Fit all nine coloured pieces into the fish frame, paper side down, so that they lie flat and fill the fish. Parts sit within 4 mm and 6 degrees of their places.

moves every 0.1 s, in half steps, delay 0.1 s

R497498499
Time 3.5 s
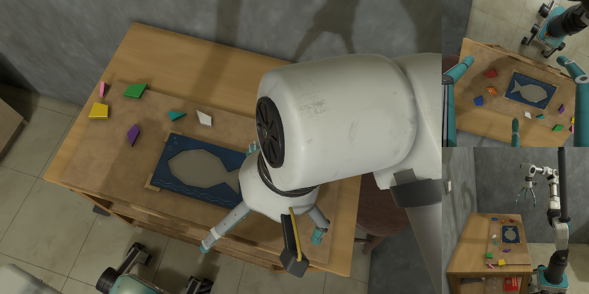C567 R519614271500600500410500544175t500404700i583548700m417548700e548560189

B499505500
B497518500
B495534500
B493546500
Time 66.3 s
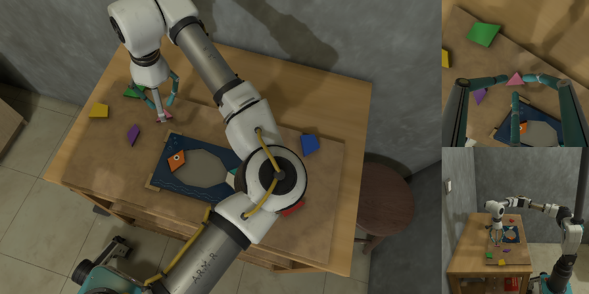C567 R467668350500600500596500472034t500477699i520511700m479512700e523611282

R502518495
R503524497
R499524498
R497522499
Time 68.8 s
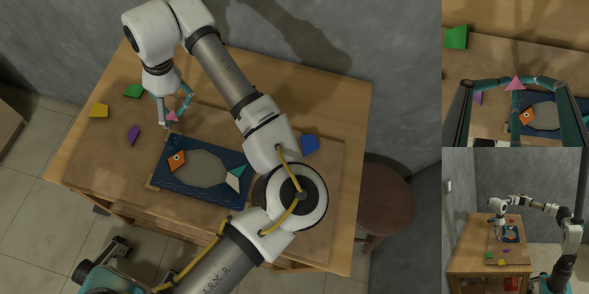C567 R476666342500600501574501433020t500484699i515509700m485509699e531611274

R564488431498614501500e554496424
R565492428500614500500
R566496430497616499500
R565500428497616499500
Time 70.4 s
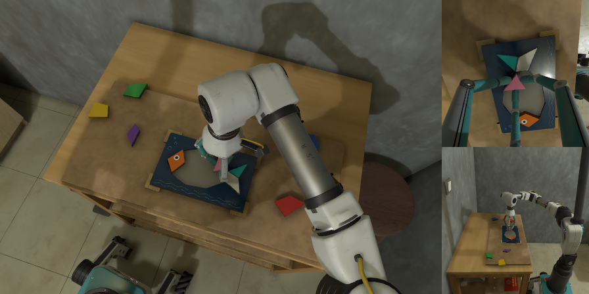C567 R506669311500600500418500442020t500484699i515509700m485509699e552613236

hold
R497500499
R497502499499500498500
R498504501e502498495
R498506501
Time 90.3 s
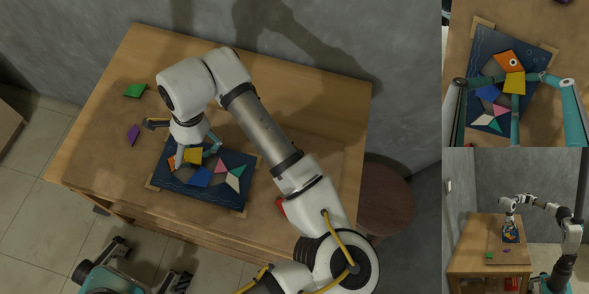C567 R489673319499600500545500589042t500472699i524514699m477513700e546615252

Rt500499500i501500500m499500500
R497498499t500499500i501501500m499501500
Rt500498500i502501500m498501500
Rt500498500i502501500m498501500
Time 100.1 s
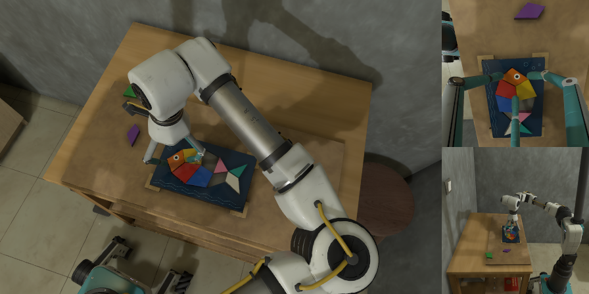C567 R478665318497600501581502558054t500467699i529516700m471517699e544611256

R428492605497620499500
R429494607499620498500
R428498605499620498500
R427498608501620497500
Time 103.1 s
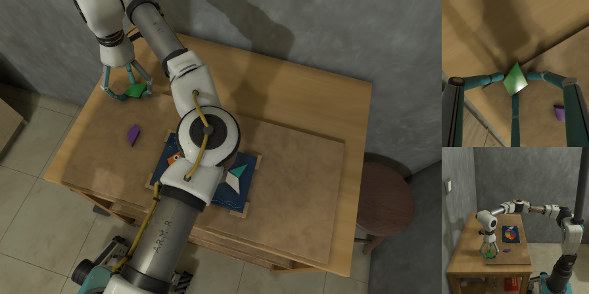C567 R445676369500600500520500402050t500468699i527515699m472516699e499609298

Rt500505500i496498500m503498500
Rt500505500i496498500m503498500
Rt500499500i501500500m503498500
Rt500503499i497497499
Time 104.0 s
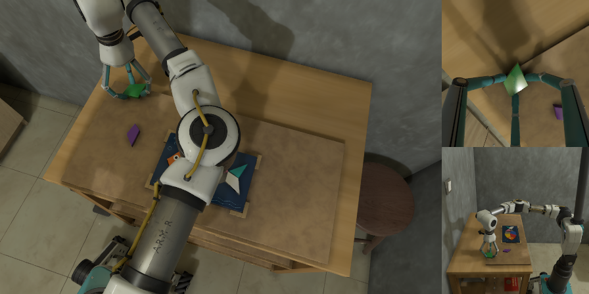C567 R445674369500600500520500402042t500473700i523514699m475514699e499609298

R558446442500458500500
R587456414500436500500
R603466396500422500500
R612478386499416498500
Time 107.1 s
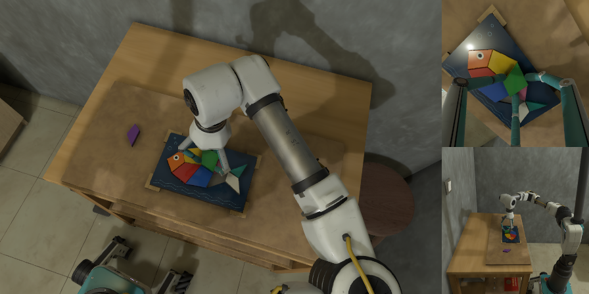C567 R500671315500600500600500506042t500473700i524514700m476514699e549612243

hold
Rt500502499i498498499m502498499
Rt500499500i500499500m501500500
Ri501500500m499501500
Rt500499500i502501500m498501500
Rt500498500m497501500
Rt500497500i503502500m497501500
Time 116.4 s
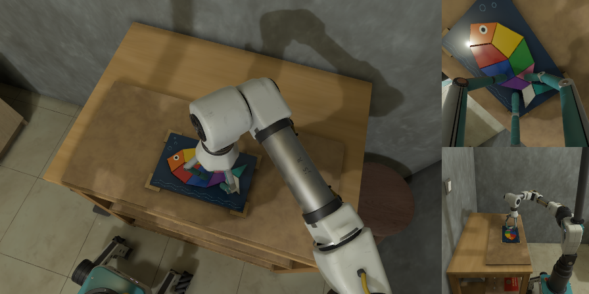C567 R504671304500600500600500506042t500472699i524514700m477514699e553612232

R489402496t500484500i514508500m485508500
R480388494e491448515
R469388489e489428509
R462404488e487424506
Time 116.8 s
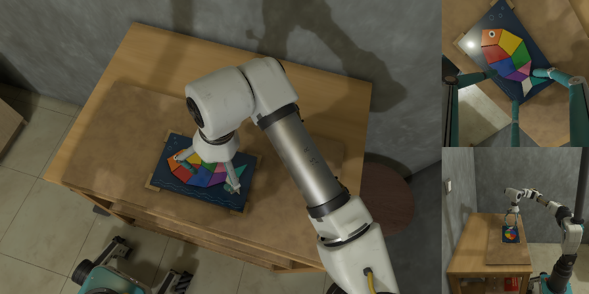C567 R503657304500600500600500506081t500453699i541524700m459523699e552607234

R459426487e487432501
R472456490e491458500
R482478495
hold
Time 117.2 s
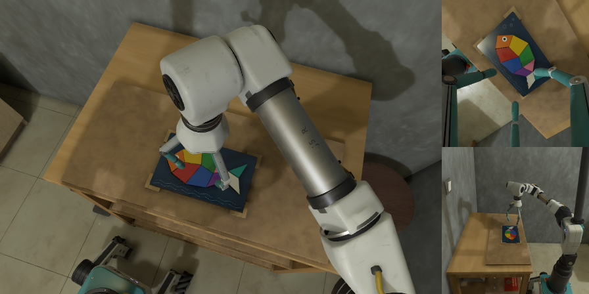C567 R497643302501600500600499506084t500452699i542524700m458524699e549595235

R497496499
hold
hold
hold
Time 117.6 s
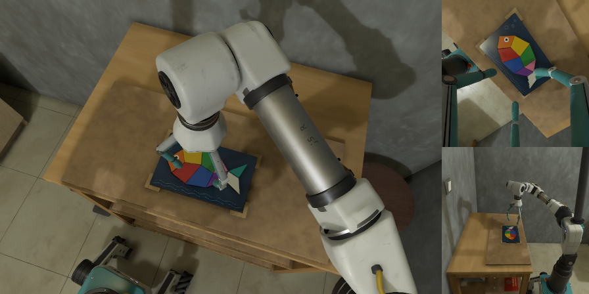C567 R497642302500600500600500506084t500452699i542524700m458524699e549594235

hold
hold
hold
hold
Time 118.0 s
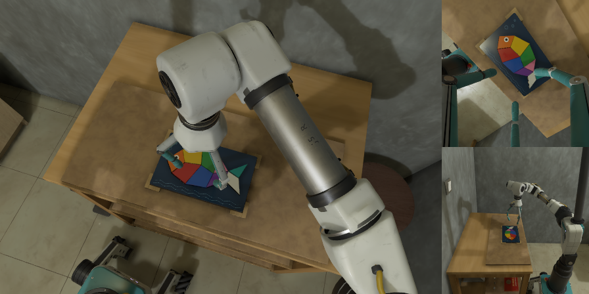C567 R497642302500600500600500506084t500452699i542524700m458524699e549594235

hold
hold
hold
hold
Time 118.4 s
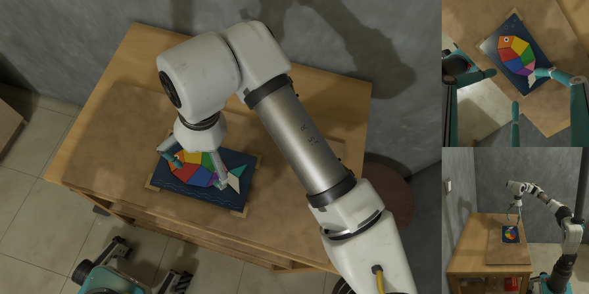C567 R497642302500600500600500506084t500452699i542524700m458524699e549594235

done
